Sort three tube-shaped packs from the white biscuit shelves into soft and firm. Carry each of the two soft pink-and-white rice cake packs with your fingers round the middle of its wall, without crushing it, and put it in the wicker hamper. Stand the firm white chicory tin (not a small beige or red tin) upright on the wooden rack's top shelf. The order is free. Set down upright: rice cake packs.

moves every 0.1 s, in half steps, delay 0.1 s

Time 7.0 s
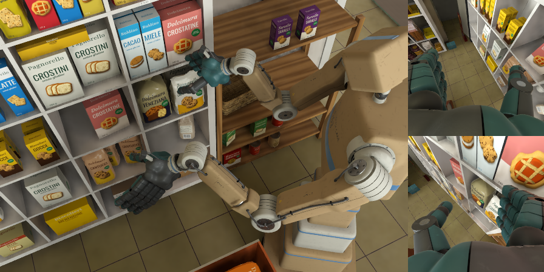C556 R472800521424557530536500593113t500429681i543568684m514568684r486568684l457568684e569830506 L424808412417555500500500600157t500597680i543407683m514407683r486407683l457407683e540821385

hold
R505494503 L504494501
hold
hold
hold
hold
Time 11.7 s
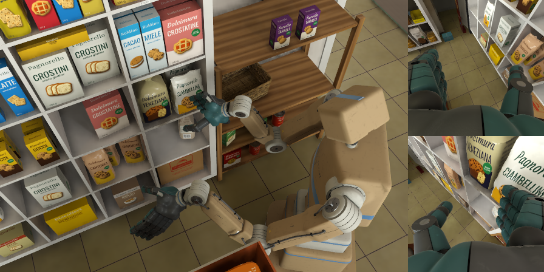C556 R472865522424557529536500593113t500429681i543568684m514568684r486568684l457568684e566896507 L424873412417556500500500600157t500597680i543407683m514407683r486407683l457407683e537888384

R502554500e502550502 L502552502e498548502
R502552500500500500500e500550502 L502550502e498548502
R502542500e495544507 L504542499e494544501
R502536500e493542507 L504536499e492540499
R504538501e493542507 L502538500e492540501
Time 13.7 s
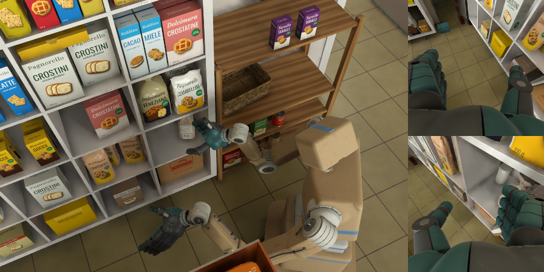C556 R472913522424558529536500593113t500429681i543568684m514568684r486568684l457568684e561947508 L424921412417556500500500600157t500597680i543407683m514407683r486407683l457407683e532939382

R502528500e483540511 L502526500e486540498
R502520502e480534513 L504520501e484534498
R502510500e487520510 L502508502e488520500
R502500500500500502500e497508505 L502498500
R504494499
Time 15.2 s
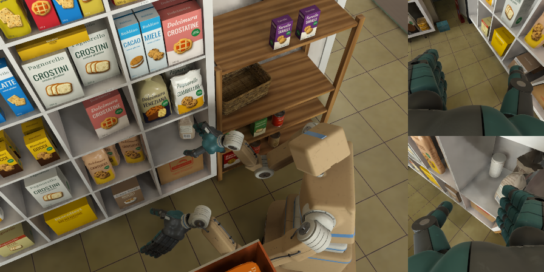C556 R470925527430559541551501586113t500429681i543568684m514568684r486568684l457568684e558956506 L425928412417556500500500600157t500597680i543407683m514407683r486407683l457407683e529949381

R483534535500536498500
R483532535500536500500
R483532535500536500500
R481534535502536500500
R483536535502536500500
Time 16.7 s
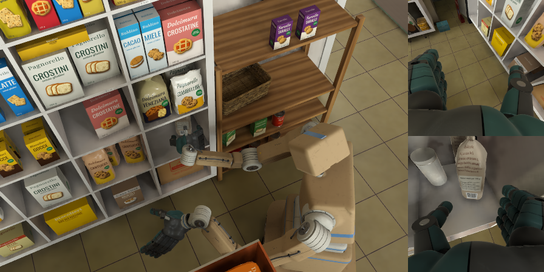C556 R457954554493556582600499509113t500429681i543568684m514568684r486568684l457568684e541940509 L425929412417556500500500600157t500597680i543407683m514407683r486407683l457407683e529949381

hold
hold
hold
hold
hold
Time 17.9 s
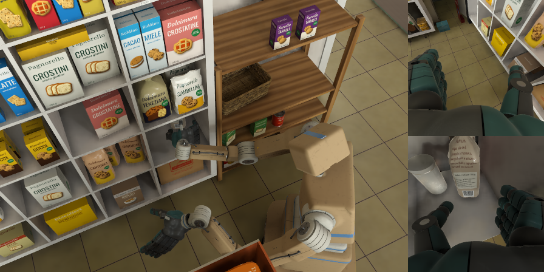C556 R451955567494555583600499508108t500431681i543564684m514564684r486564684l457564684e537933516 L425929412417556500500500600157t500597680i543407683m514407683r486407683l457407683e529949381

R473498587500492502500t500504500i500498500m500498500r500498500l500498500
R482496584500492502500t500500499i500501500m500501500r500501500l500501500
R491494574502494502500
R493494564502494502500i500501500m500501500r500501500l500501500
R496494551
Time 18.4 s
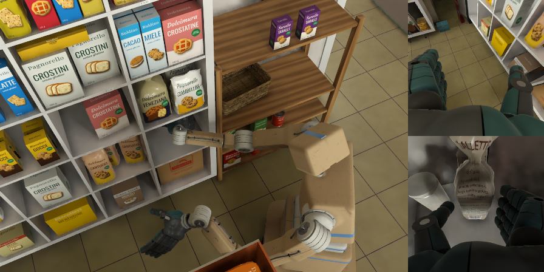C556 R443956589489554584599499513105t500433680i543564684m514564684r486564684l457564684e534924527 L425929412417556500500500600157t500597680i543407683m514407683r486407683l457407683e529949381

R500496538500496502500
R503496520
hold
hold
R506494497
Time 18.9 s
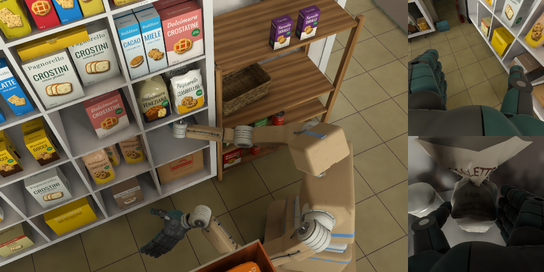C556 R442956598486553584599500516105t500433680i543564684m514564684r486564684l457564684e534922531 L425929413417556500500500600157t500597680i543407683m514407683r486407683l457407683e529949381

Rt500504500i500497500m500497500r500497500l500497500
Rt500509500i500492500m500492500r500492500l500492500
Rt500513500i500488500m500488500r500488500l500488500
Rt500513500i500488500m500488500r500488500l500488500
Rt500513500i500488500m500488500r500488500l500488500
Rt500513500i500488500m500488500r500488500l500488500
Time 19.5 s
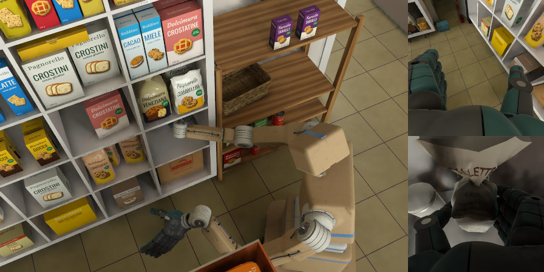C556 R442956598486553584599500516082t500444680i543552684m514552684r486552684l457552684e534922531 L425929413417556500500500600157t500597680i543407683m514407683r486407683l457407683e529949381

Rt500500501i500488500m500488500r500488500l500488500
Rt500502500i500501500m500501500r500501500l500501500
Rt500505500i500502500m500502500r500502500l500502500
Rt500509499i500502499m500502499r500502499l500502499
hold
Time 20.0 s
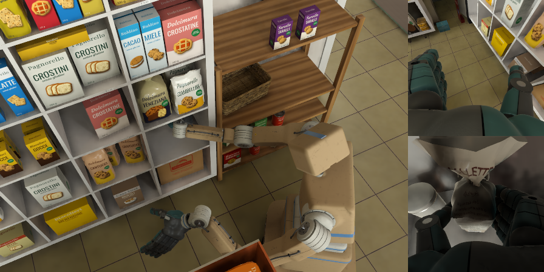C556 R442956598486553584599500516076t500446680i543548684m514548684r486548684l457548684e534922531 L425929413417556500500500600157t500597680i543407683m514407683r486407683l457407683e529949381

Rt500507499i500497499m500497499r500497499l500498499
Rt500506500l500497500
Rm500496500r500496500
hold
R506492497i500497500
R509484491
R511478478
R516478457
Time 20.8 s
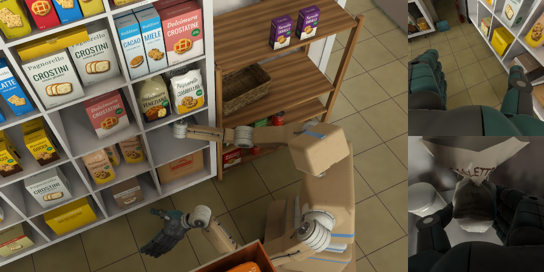C556 R442954597486553584599500516072t500449680i543547683m514547683r486547683l457547683e534923531 L425929413417556500500500600157t500597680i543407683m514407683r486407683l457407683e529949381

R521482436502502500500
R530488419
R535486408
R538484401500502498500
R540482401
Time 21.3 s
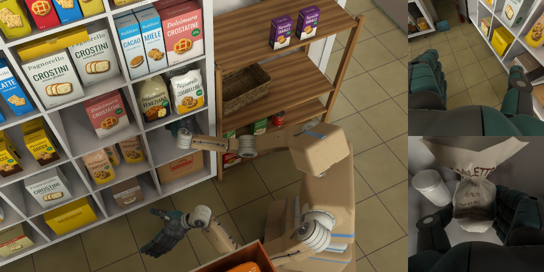C556 R449951577487553584599500516072t500449680i543547683m514547683r486547683l457547683e538933524 L425929412417556500500500600157t500597680i543407683m514407683r486407683l457407683e529949381

R546480402
R550474405
R558468412500500500500
R565462421500498500500
R575460436500496500500
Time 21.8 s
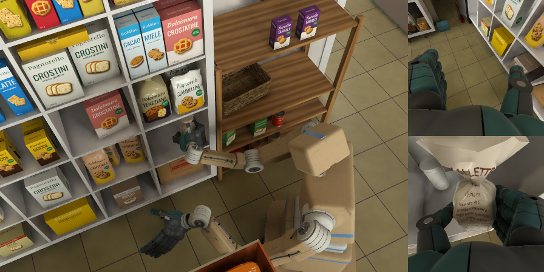C556 R462945552486553583599500516072t500449680i543547683m514547683r486547683l457547683e544944508 L425929412417556500500500600157t500597680i543407683m514407683r486407683l457407683e529949381

R583458449498494498500
R594460468496492499500
R601462485496492499500
R606470504496494499500
R604474519498496498500
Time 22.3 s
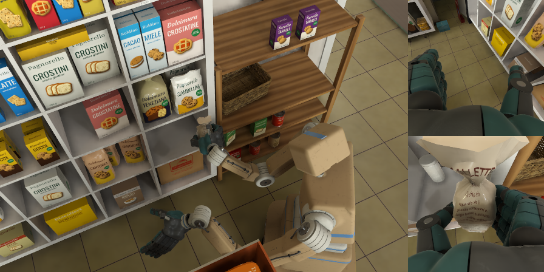C556 R486935542479556580597501524072t500449680i543547683m514547683r486547683l457547683e557954494 L425929412417556500500500600157t500597680i543407683m514407683r486407683l457407683e529949381

R602480531502498498500
R599482540504500499500
R594484548508504499500
R592484557510508500500
R586482564514510502500
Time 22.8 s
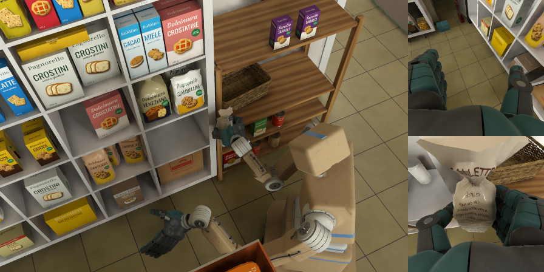C556 R513930552478555581597500526072t500449680i543547683m514547683r486547683l457547683e569963493 L425929412417556500500500600157t500597680i543407683m514407683r486407683l457407683e529949381

R579478569518512501500
R570472576524514500500
R561468582529516504500
R547460586531516505500
R534454588533512505500
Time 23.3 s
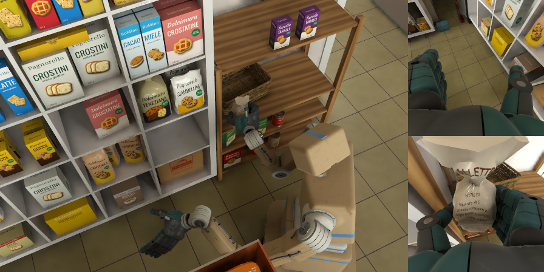C556 R532924572486537592599499515072t500449680i543547683m514547683r486547683l457547683e581969513 L425929412417556500500500600157t500597680i543407683m514407683r486407683l457407683e529949381

R513450589533506505500
R495450588531502505500
R473454587525496504500
R458464585516488502500
R451478580505484495500
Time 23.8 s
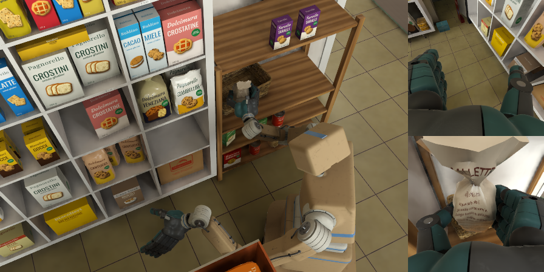C556 R530912596487510599599501513072t500449680i543547683m514547683r486547683l457547683e595959554 L425928413417556500500500600157t500597680i543407683m514407683r486407683l457407683e529949381

R450490572495484493500
R457502565484488490500
R467510560476492489500
R478514554472494490500
R486518553468498491500
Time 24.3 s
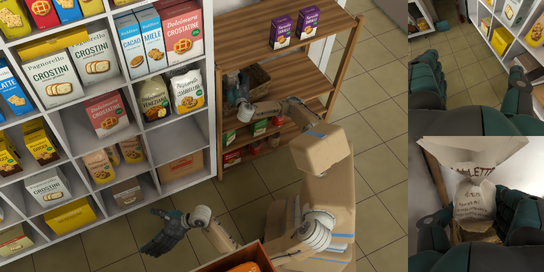C556 R518912616478521595597496524072t500449680i543547683m514547683r486547683l457547683e603931583 L425929413417556500500500600157t500597680i543407683m514407683r486407683l457407683e529949381

R492520552464502491500
R491522550462502492500
R482534557467500495500
R471546565473494498500
R472558569484490500500
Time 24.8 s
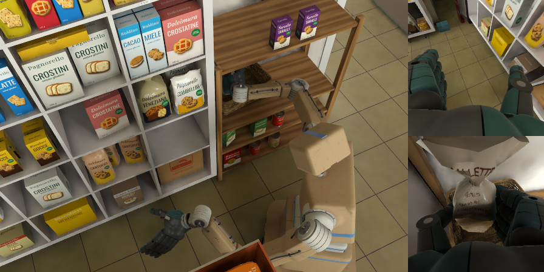C556 R514921631481549585597497524072t500449680i543547683m514547683r486547683l457547683e605908592 L425928413417556500500500600157t500597680i543407683m514407683r486407683l457407683e529949381

R480562566494488503500
R495562559499490504500
R507554549501492504500
R511546535501494504500
R507540521500494502500
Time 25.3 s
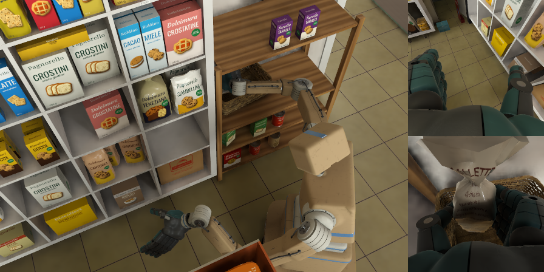C556 R511938648474553581595499531072t500449680i543547683m514547683r486547683l457547683e611908593 L425928413417556500500500600157t500597680i543407683m514407683r486407683l457407683e529949381

R503532508
R502524500
R502510498
hold
hold
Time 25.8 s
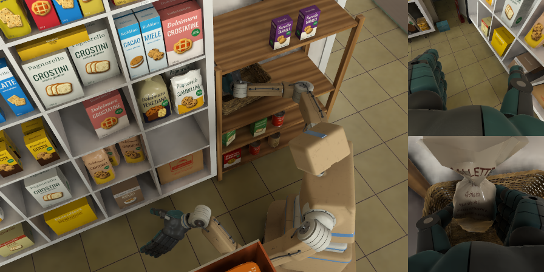C556 R511945650472553580594500533072t500449680i543547683m514547683r486547683l457547683e613912592 L425929413417556500500500600157t500597680i543407683m514407683r486407683l457407683e529949381

hold
hold
R503494495
R503492495
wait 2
R502494498
hold
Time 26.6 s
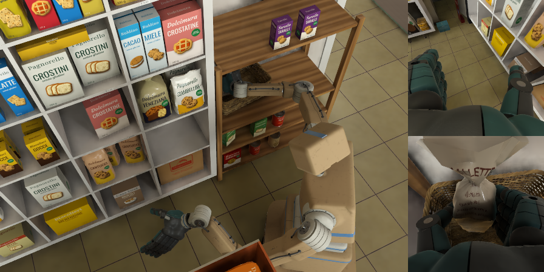C556 R511945650472553580594500533072t500449680i543547683m514547683r486547683l457547683e613912592 L425928413417556500500500600157t500597680i543407683m514407683r486407683l457407683e529949381

R504496497
R504500497
R502504498
R502504500
R502494498
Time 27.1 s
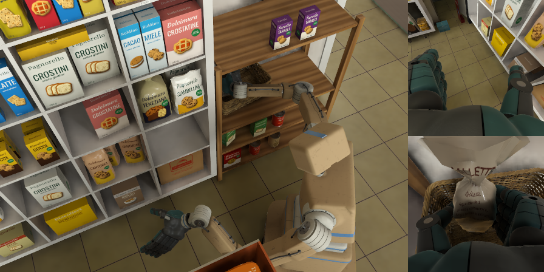C556 R511946650472553580594500533072t500449680i543547683m514547683r486547683l457547683e613914591 L425928413417556500500500600157t500597680i543407683m514407683r486407683l457407683e529949381

R504494497
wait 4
Rm500498500r500498500
R502496500t500502500i500499500m500499500r500499500l500499500
Rt500499500i500501500m500501500r500501500l500501500
hold
R504496499t500498500i500502500m500502500r500502500l500502500
Rt500498500i500503500m500503500r500503500l500503500
Rt500496500i500504500m500504500r500504500l500504500
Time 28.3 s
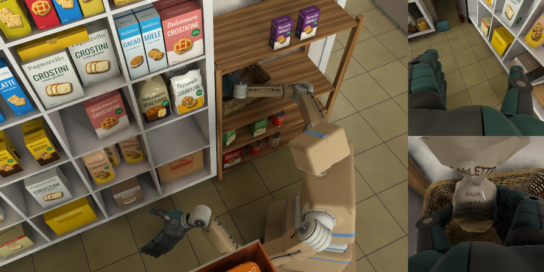C556 R511946650472553580594500533075t500447680i543548683m514548683r486548683l457548683e613914591 L425928413417556500500500600157t500597680i543407683m514407683r486407683l457407683e529949381

Rt500492500i500507500m500507500r500507500l500507500
Rt500492500
Rt500495500
Rt500498500
hold
hold
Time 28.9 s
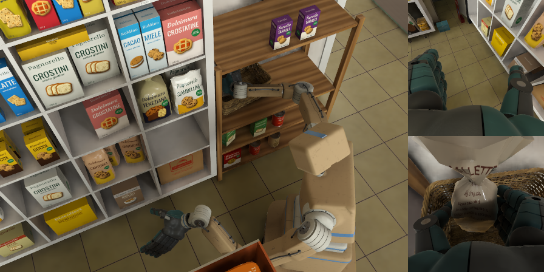C556 R511946650472553580594500533089t500441680i543555683m514555683r486555683l457555683e613914591 L425928413417556500500500600157t500597680i543407683m514407683r486407683l457407683e529949381

R508474485t500497500i500504500m500504500r500504500l500504500
R513454468502500500500t500492500i500509500m500509500r500509500l500509500
R520440446511502494500t500489500i500512500m500512500r500512500l500512500
R524438432523502489500t500490500
R528442419528502488500
R533448412531502489500
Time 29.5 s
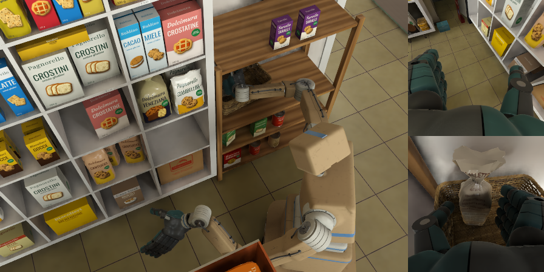C556 R514935639474547584594493533107t500433681i543566684m514566684r486566684l457566684e614910592 L425928412417556500500500600157t500597680i543407683m514407683r486407683l457407683e529949381

R539460407531502491500
R544474402529502492500
R548490402523502492500
R550500401517504495500
R550510403512506496500
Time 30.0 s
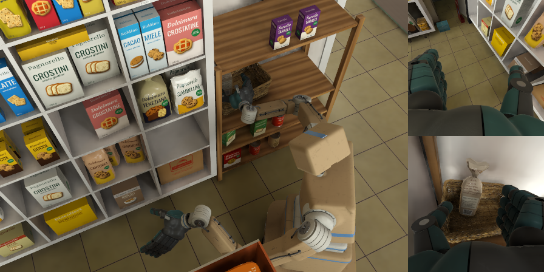C556 R524927614477527594593477529112t500429680i543568684m514568684r486568684l457568684e612934582 L425928413417556500500500600157t500597680i543407683m514407683r486407683l457407683e529949381

R548516402503506495500
R538518403495508495500
R526516405489508496500
R512518403485508494500
R497516399479506493500
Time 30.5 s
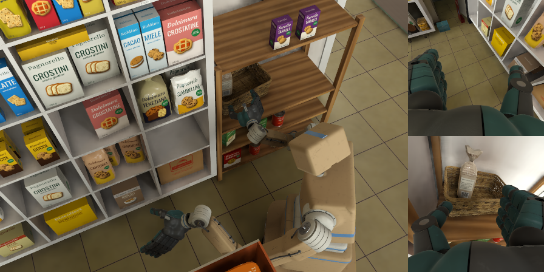C556 R535931588483528595593473525113t500429680i543568683m514568683r486568683l457568683e605967544 L425928413417556500500500600157t500597680i543407683m514407683r486407683l457407683e529949381

R473514399477504493500
R449510406477504495500
R429506420482502499500
R415504432484502500500
R408502443488502502500
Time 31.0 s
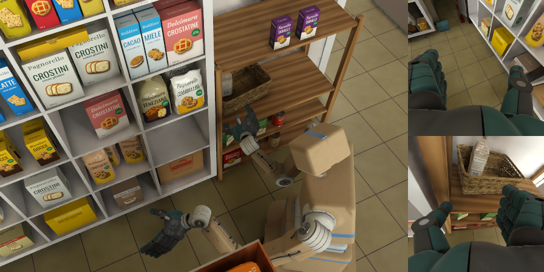C556 R526935563488546588593473526113t500429680i543568683m514568683r486568683l457568683e583970500 L425929412417556500500500600157t500597680i543407683m514407683r486407683l457407683e529949381

R405498450490502503500
R406500452493500505500
R406502452495500507500
R406506452497498507500
R404506454499496506500
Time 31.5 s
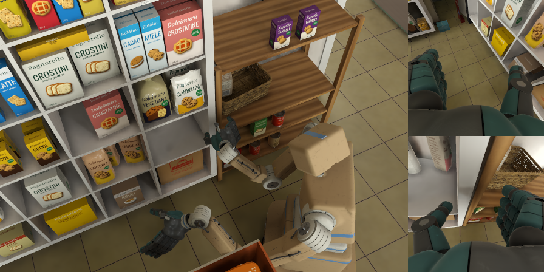C556 R500937549490552585594478525113t500429680i543568683m514568683r486568683l457568683e565960493 L425929412417556500500500600157t500597680i543407683m514407683r486407683l457407683e529949381

R404510464501494508500
R401514476501490510500
R400516497504486512500
R399518517504482512500
R405518539504480514500
